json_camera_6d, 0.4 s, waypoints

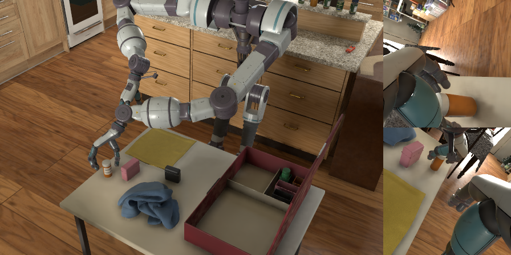R -305 -75 2131, -1 80 60, -52 51 -68, 119, tips 21 -14 152, 30 130 154, 6 130 155. L -390 168 1920, 10 98 16, 97 -13 19, 68, tips 22 -14 154, 30 -102 155, 6 -102 155. Base. Camera 1360, 1 -80 -60
{"right": {"position": [-0.305, -0.075, 2.131], "rotation": [0.851, 0.321, -0.415, -0.524, 0.512, -0.680], "gripper": 0.119, "thumb": [0.021, -0.014, 0.152], "index": [0.030, 0.130, 0.154], "middle": [0.006, 0.130, 0.155]}, "left": {"position": [-0.390, 0.168, 1.920], "rotation": [-0.211, -0.138, 0.968, 0.972, -0.133, 0.192], "gripper": 0.068, "thumb": [0.022, -0.014, 0.154], "index": [0.030, -0.102, 0.155], "middle": [0.006, -0.102, 0.155]}, "base": [0.000, 0.000, 0.000]}

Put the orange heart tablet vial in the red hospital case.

{"right": {"position": [-0.305, -0.075, 2.131], "rotation": [0.855, 0.320, -0.407, -0.518, 0.511, -0.686], "gripper": 0.119, "thumb": [0.021, -0.014, 0.152], "index": [0.030, 0.130, 0.154], "middle": [0.006, 0.130, 0.155]}, "left": {"position": [-0.390, 0.170, 1.921], "rotation": [-0.211, -0.138, 0.968, 0.972, -0.133, 0.193], "gripper": 0.057, "thumb": [0.022, -0.019, 0.154], "index": [0.030, -0.097, 0.155], "middle": [0.006, -0.097, 0.155]}, "base": [-0.001, 0.000, -0.001]}
